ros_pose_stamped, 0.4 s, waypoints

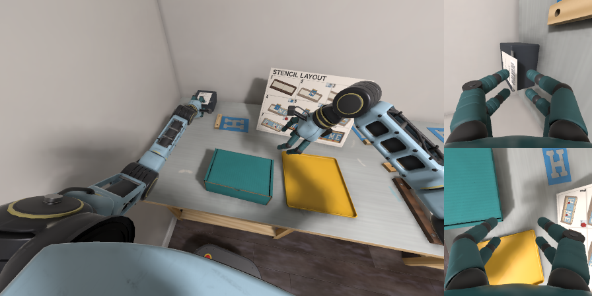R 530 -80 180, 18 37 -91, 98 -5 17, 62, tips 19 -40 131, 19 39 131, -19 39 131, -19 -39 131. L 739 359 86, 90 14 -41, -41 -6 -91, 26, tips 18 21 131, 19 -21 131, -19 -21 131, -19 21 131. Base. Camera 126 25 568, 59 20 -78, 32 -95 0
right_pose: {position: {x: 0.5304, y: -0.0802, z: 0.1802}, orientation: {x: -0.698, y: -0.685, z: -0.196, w: 0.069}}
right_gripper: {position: 0.0623}
right_thumb: {thumb_x: 0.0186, thumb_y: -0.0396, thumb_z: 0.1314}
right_index: {index_x: 0.0186, index_y: 0.0389, index_z: 0.1315}
right_middle: {middle_x: -0.0186, middle_y: 0.0389, middle_z: 0.1309}
right_ring: {ring_x: -0.0186, ring_y: -0.0391, ring_z: 0.1312}
left_pose: {position: {x: 0.7394, y: 0.3593, z: 0.0856}, orientation: {x: -0.637, y: 0.547, z: -0.353, w: 0.412}}
left_gripper: {position: 0.0257}
left_thumb: {thumb_x: 0.0185, thumb_y: 0.0208, thumb_z: 0.1306}
left_index: {index_x: 0.0186, index_y: -0.0211, index_z: 0.1310}
left_middle: {middle_x: -0.0186, middle_y: -0.0212, middle_z: 0.1309}
left_ring: {ring_x: -0.0186, ring_y: 0.0211, ring_z: 0.1308}
base: {forward: 0.0000, left: 0.0000, turn_left: 0.000}

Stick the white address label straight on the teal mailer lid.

right_pose: {position: {x: 0.5302, y: -0.0801, z: 0.1803}, orientation: {x: -0.698, y: -0.685, z: -0.196, w: 0.070}}
right_gripper: {position: 0.0626}
right_thumb: {thumb_x: 0.0186, thumb_y: -0.0393, thumb_z: 0.1314}
right_index: {index_x: 0.0186, index_y: 0.0387, index_z: 0.1315}
right_middle: {middle_x: -0.0186, middle_y: 0.0392, middle_z: 0.1309}
right_ring: {ring_x: -0.0186, ring_y: -0.0388, ring_z: 0.1312}
left_pose: {position: {x: 0.7687, y: 0.3640, z: 0.0779}, orientation: {x: -0.637, y: 0.547, z: -0.353, w: 0.412}}
left_gripper: {position: 0.0255}
left_index: {index_x: 0.0186, index_y: -0.0215, index_z: 0.1309}
base: {forward: 0.0001, left: 0.0000, turn_left: 0.000}
